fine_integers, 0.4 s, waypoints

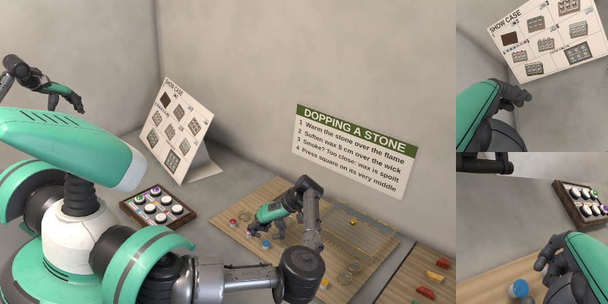R 504 -204 47, -1 1 -100, -48 87 2, 20, tips 17 23 107, 17 71 108, 6 43 74, -10 40 66, -22 39 60. L 331 462 325, 0 0 -100, -100 0 0, 96, tips 15 12 123, 21 -106 124, 4 -106 125, -13 -107 122, -28 -104 102. Base. Camera -309 -637 932, 69 49 -53, 59 -81 1
50416,-20423,4749,7851,-30369,-259,1968,1662,2251,10658,1682,7091,10797,630,4348,7382,-966,4001,6625,-2153,3909,5980,33134,46240,32491,22207,-22217,11,9600,1502,1199,12308,2111,-10565,12424,398,-10619,12530,-1255,-10690,12154,-2815,-10436,10223,0,0,0

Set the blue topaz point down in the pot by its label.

50443,-20405,2274,7983,-30332,-259,1146,1762,2751,10658,1805,6380,10798,632,4330,7359,-966,4002,6636,-2138,3910,5985,33141,46264,32472,22205,-22215,18,9600,1501,1199,12309,2111,-10565,12424,398,-10619,12530,-1256,-10691,12154,-2816,-10436,10223,3,-5,0
